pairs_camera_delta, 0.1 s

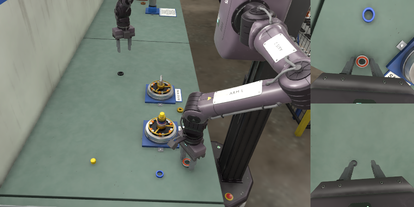R -170 -300 1389, -4 78 62, 87 -28 41, 52. L 119 215 939, -5 78 63, -49 -57 67, 45. Base. Camera 762, 5 -78 -62

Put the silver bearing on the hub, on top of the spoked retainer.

R: position x=+0 y=+0 z=+0 rotation rx=-0.1 ry=+0.0 rz=+0.0 | L: position x=-1 y=+0 z=+0 grip=-33 | base forward=+0 left=+0 turn_left=+0.0
